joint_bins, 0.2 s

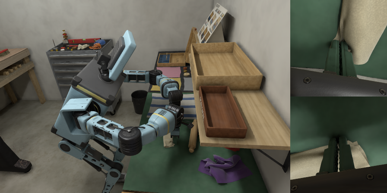R joints 128 36 -96 94 93 -86 58, 559 -178 14, -1 0 -100, -1 -100 0, 5. L joints 122 6 -87 74 89 -94 -24, 548 -15 15, -6 1 -100, -100 4 6, 2. Torso joints 273. Base. Camera 566 -1022 833, -16 84 -52, 99 13 -8

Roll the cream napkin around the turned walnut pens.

128 127 128 128 128 128 129 16 128 128 128 128 128 128 128 2 128 128 128 128
